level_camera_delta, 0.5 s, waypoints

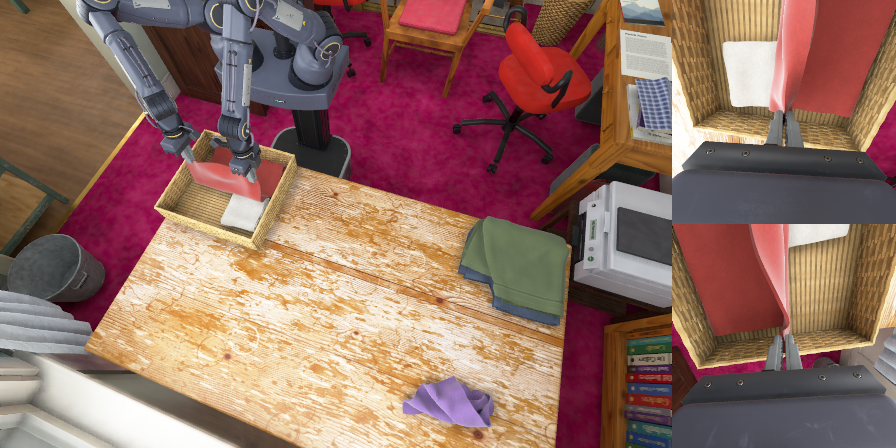R -544 928 678, -4 99 -12, -33 -12 -94, 4. L -319 933 598, -3 99 -11, 33 12 94, 4. Base. Camera 1837, -4 91 41, 100 4 0

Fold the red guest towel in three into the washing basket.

R500500500500500500503 L500500500499500500496
